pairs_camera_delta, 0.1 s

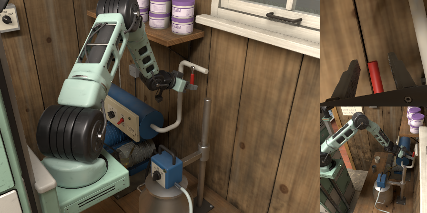R 125 -89 1383, 70 8 71, -64 -38 67, 46. Camera 1140, 0 -87 -49

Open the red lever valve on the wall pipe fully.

position x=+2 y=+1 z=-1 rotation rx=+0.0 ry=+0.4 rz=+0.3 grip=-40
